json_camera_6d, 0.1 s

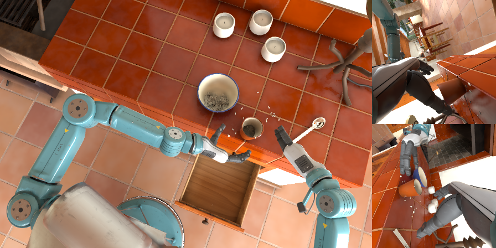R 320 64 849, 17 -32 93, -66 -74 -13, 96, tips 15 -9 124, 21 103 125, 4 103 125. L 159 54 912, 72 -43 55, -62 -76 21, 96, tips 15 12 123, 21 -106 124, 4 -106 125. Camera 1857, -1 -26 -97
{"right": {"position": [0.320, 0.064, 0.849], "rotation": [-0.728, 0.595, 0.340, -0.663, -0.737, -0.131], "gripper": 0.096, "thumb": [0.015, -0.009, 0.124], "index": [0.021, 0.103, 0.125], "middle": [0.004, 0.103, 0.125]}, "left": {"position": [0.159, 0.054, 0.912], "rotation": [-0.323, 0.491, 0.809, -0.620, -0.756, 0.211], "gripper": 0.096, "thumb": [0.015, 0.012, 0.123], "index": [0.021, -0.106, 0.124], "middle": [0.004, -0.106, 0.125]}}

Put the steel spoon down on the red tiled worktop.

{"right": {"position": [0.322, 0.066, 0.848], "rotation": [-0.733, 0.586, 0.347, -0.657, -0.741, -0.136], "gripper": 0.096, "thumb": [0.015, -0.009, 0.124], "index": [0.021, 0.103, 0.125], "middle": [0.004, 0.103, 0.125]}, "left": {"position": [0.161, 0.053, 0.914], "rotation": [-0.322, 0.491, 0.809, -0.620, -0.756, 0.212], "gripper": 0.096, "thumb": [0.016, 0.013, 0.123], "index": [0.021, -0.106, 0.124], "middle": [0.004, -0.105, 0.125]}}
